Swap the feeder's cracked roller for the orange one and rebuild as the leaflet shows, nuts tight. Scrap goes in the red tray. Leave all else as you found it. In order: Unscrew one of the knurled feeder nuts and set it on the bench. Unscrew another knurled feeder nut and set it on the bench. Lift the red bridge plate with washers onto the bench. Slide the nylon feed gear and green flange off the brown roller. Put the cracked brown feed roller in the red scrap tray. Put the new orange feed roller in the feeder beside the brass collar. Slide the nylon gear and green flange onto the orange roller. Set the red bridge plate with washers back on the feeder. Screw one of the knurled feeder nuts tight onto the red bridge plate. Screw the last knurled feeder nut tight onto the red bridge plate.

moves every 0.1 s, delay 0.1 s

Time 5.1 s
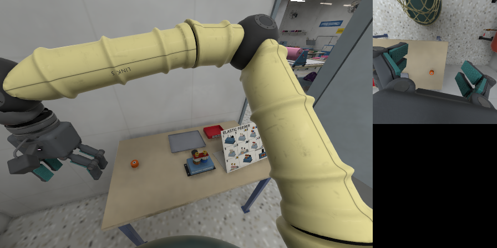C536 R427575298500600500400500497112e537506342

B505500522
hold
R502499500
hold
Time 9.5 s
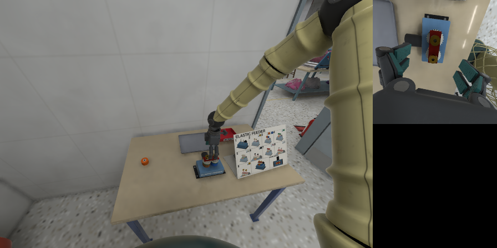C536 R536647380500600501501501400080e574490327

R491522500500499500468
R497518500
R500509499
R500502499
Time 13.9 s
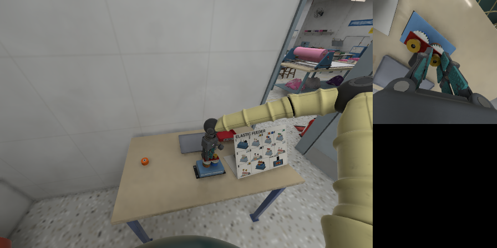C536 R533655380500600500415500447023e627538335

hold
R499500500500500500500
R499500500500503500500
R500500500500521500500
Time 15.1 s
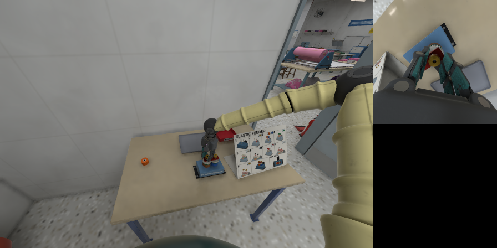C536 R533655380500600500439500579034e621530335

R499500500500550500500
R500500500500551500500
R499499500501552500500
R499499499500552500500e485483500
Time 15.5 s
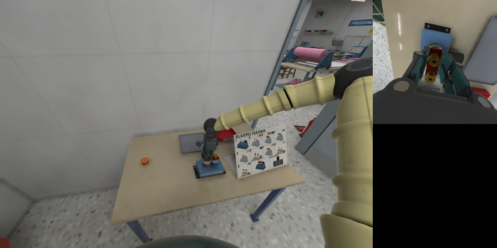C536 R533655380500600500512500599034e617524335

R499500499500552500500
R500499500500552500500
R500500500500553500500
R500499500500553500500
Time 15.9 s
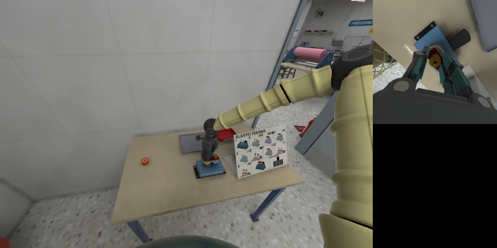C536 R533656380500600500580500560034e610517335

R500500499500552500500e477480499
R499499500500552500500
R499499500500552499500
R500500500500552499500
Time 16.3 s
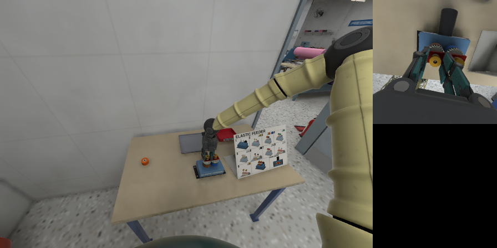C536 R533656380500600500599500484034e599509335

R500500500500553500500
R500499499500553500500e465479496
R500499499500552500500
R499499500501552500500
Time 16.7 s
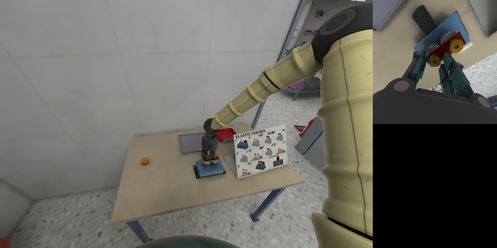C536 R533655380500600500556500417034e585500333

R499499500500552499500
R500500500500540499500
R500500500500519500500
R500500499500504500478
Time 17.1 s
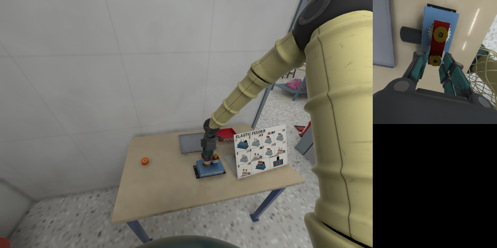C536 R533655380500600500503500400034e573495332

R501500500
hold
R499500500500500500500
R499500500500488500500
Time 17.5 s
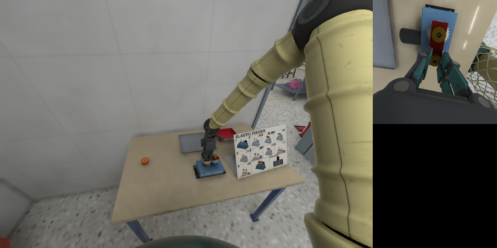C536 R533655380500600500503500400022e573495332

R499500500500466500500
R499500500500452500500e535514504
R499500500499447501500
R499500500499446501500e541520504
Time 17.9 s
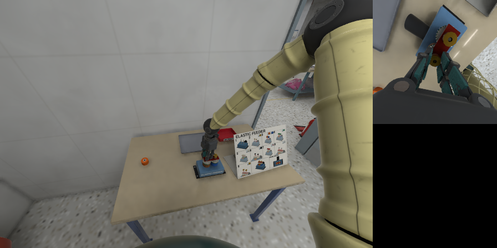C536 R533655380501600500562500421022e586501334

R499500500500447501500
R499500500500447501500
R499500500500447501500
R499500500500447501500
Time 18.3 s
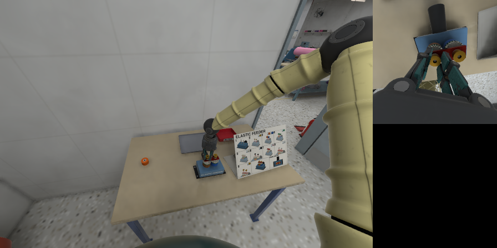C536 R533655380500600501600500490022e601509334

R499500500499448500500
R499500500499448500500
R499500500500447501500
R499500500500447501500
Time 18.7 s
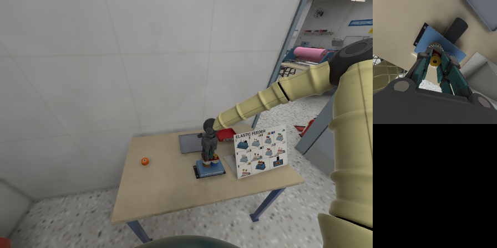C536 R533655380501600501576499565022e611518335

R499500500500448500500
R499500500499448500500
R499500500499447500500
R499500500500448500500
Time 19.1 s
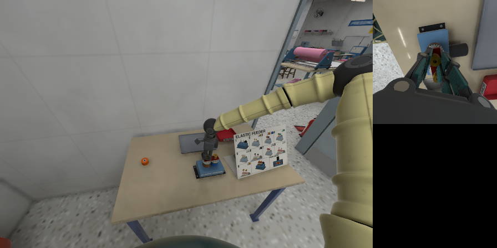C536 R533655380501600501506499600022e618525335

R499500500500449500500
R499500500499450500500
R499500500499450500500
R499501500500450500500
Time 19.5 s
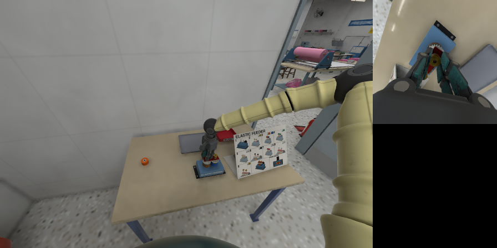C536 R533655380500600500434500575022e622531335

R499501500500450500500
R499501500499450500500
R499501500500450500500
R499501500500450500500
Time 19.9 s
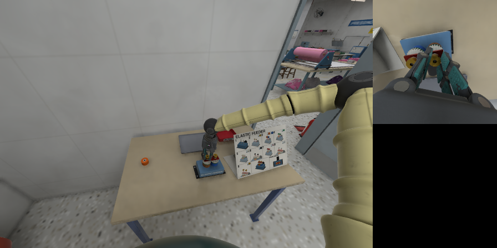C536 R533655380500600500400500509022e625535335

R499501500500450500500
R499501500500453500500
R499501500500471500500
hold
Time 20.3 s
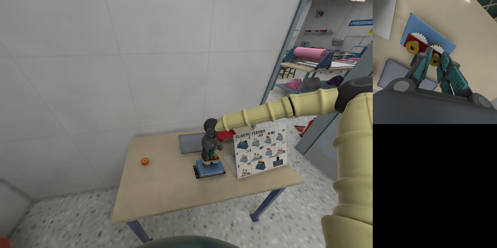C536 R533655380500600500414500448022e627538335

R499501500500499500500
hold
R499500500
hold
hold
hold
R499500500500500500500
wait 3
R499500500500500500512
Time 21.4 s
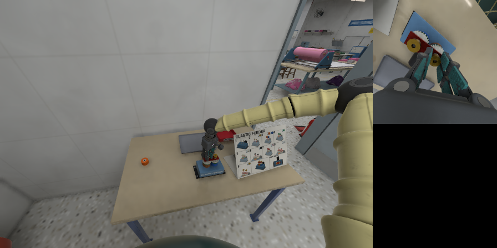C536 R533655380500600500415500447022e627538335

hold
hold
hold
hold
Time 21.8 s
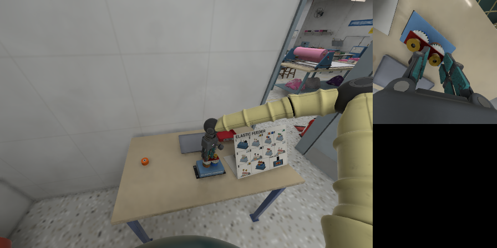C536 R533655380500600500415500447034e627538335

R500500499500514500500e488484501
R500500500500534500500e483475501
R499499500500546500500
R499500499500550500500
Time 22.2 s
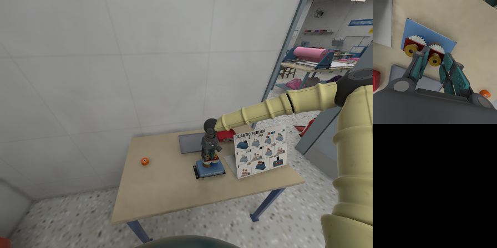C536 R533656380500600500401500487034e623531335

R501500500500550500500
R500500500500550500500
R499500500500550500500e488486500
R499499500500551500500
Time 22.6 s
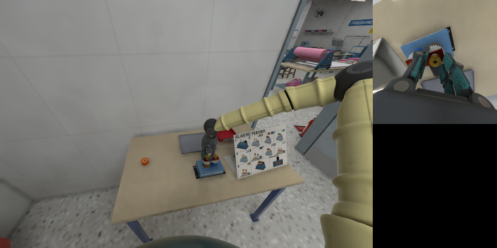C536 R533656380500600500420500560034e618526335

R500499500500552500500
R500500500500552500500
R500500500500551500500
R499499500500549500500e490489500
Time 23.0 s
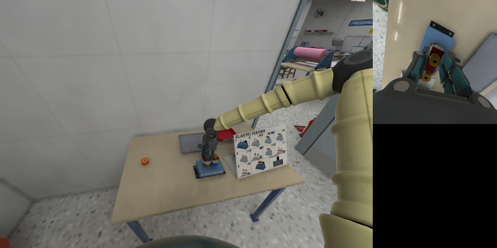C536 R533656380500600500487500599034e613520335

R499499499500547500500
R500499500500549500500
R500500500500551500500
R499500500500552500500
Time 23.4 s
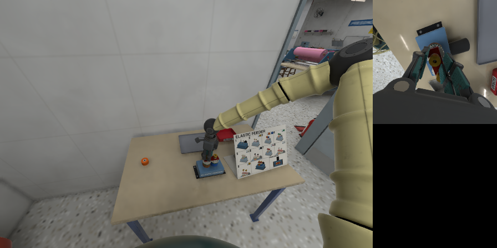C536 R533656380500600500559500581034e607514335

R499499500500552500500
R500499499500552499500e471479498
R500500499500552499500
R499500500500553500500
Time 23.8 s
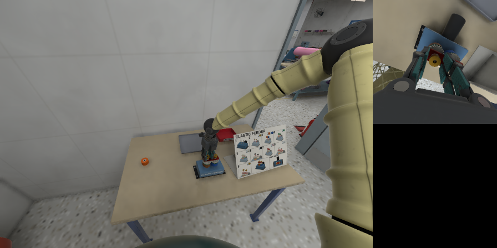C536 R533656380500600500599500514034e595506334

R499499500501553500500e464479497
R500499500501552500500
R500499500500552500500e460482496
R499500500500552500500
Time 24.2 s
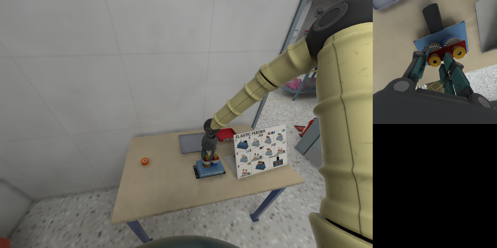C536 R533656380500600500579501438034e579497333

R499500500500552499500
R500499499500552500500
R500499500500549500500
R500499500500530500500
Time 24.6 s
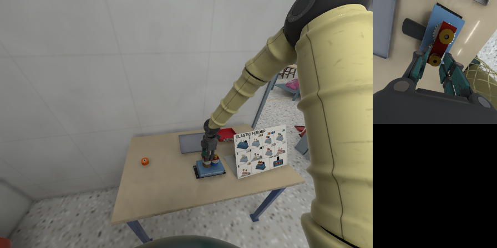C536 R533655380500600501511501401034e563492331

R500500500500509500478
hold
hold
hold
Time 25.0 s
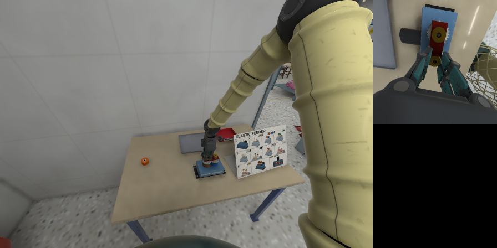C536 R533655380500600500503500400023e562492331

R499500500500496499500
R499500500500478500500
R499500500500458500500e528507503
R500500500500449501500
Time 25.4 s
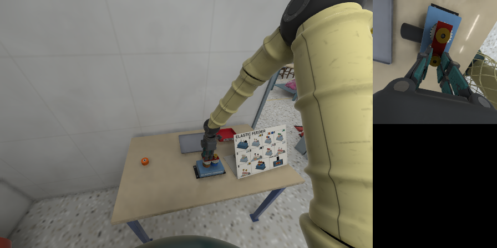C536 R533655380501600500535500406022e567493332

R499500500500447501500e541513504
R499500500500447501500
R499500500499447500500
R499500500499447500500e541520504
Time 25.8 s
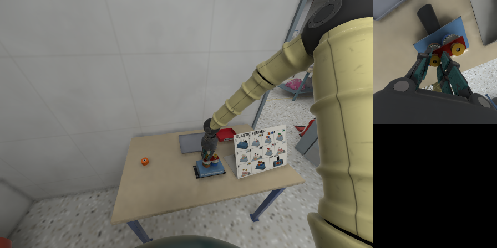C536 R533655380501600501592499461022e584500333

R499500500499447501500
R499500500499447501500e537521503
R499500500500448501500
R499500500500448501500
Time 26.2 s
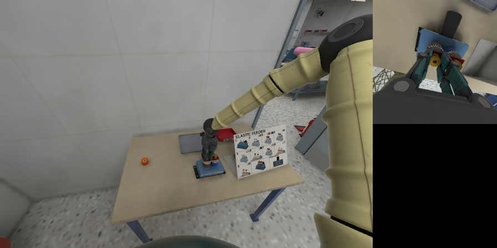C536 R533656380501600501592499540022e599509334

R499500500499448501500
R499500500499447501500
R499500500500447500500e521518500
R499500500500448500500
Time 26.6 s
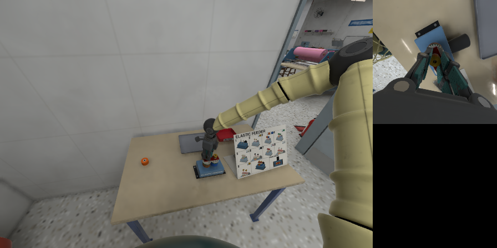C536 R533655380501600501535499594022e610517335

R499500500499448500500
R499500500499447500500
R499500500499448501500
R499500500500449501500e512513500
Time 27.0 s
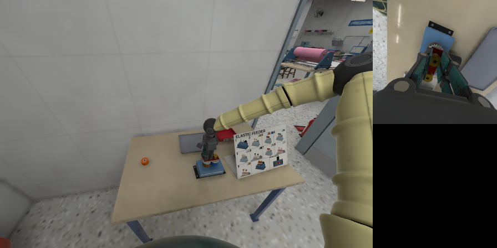C536 R533655380500600500457500590022e618525335

R499500500500450500500
R499500500500450500500
R499499500500450500500
R499499500500450500500
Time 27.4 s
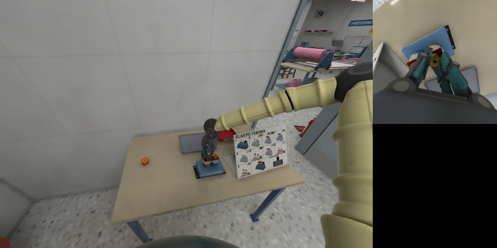C536 R533655380500600501406500535022e622530335

R499499500500450500500
R499499500500450499500
R499499500500450499500
R499499500500463500500
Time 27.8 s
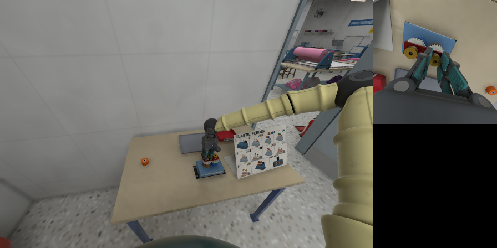C536 R533655380500600501408500460022e625534335

R499500500500483500500
hold
hold
R499500500500501500512
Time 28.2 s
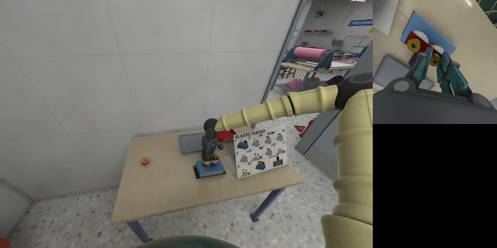C536 R533655380500600501415500447022e625535335

hold
hold
hold
R500499499500505500500
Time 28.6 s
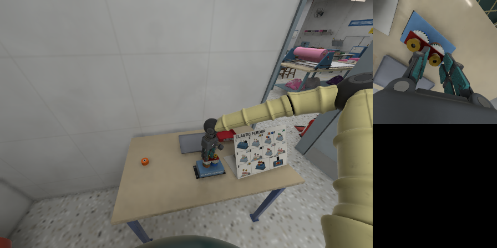C536 R533655380500600501415500447034e625535335

R500499499500523500500
R500499500500541500500
R500499500500549500500
R500500500500550500500
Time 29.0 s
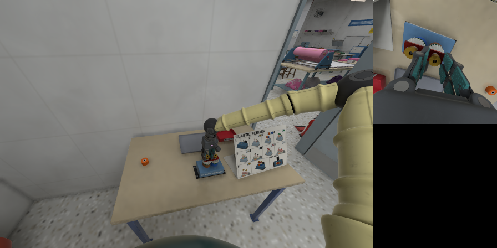C536 R533655380500600501400500497034e624532335

R500500499500550500500
R500499500500550500500
R499499500500550500500
R499500500500550500500
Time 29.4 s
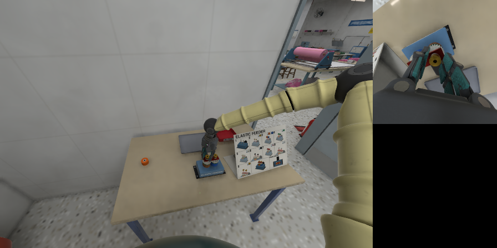C536 R533655380500600500426500567034e620528335

R500500500500551500500e488485499
R500499500501551500500
R500499499500552500500
R499499500500553500500
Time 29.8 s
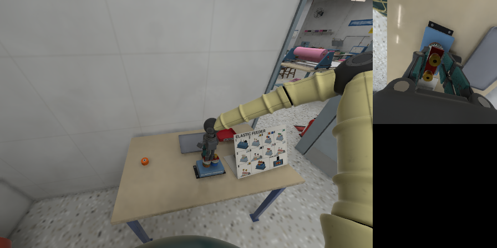C536 R533655380500600500496500600034e615521335

R499500500500553500500
R500500500500552500500e481481500
R500500500500552500500
R499499500501552500500
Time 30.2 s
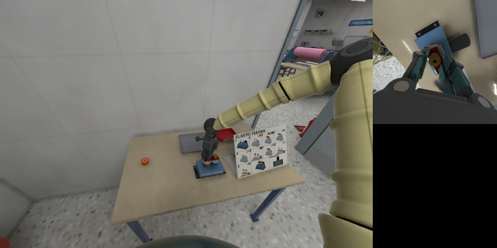C536 R533655380500600500569500572034e607514335

R499499500501552500500
R500500499500552500500e472479498
R500500499500553500500
R499499500500553500500
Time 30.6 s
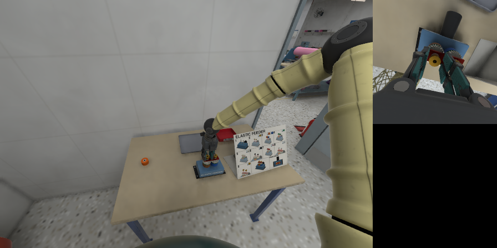C536 R533655380500600500600500500034e595505334

R500499500500552500500e465480496
R500500500500552500500
R500499500500552499500
R500499500500552499500
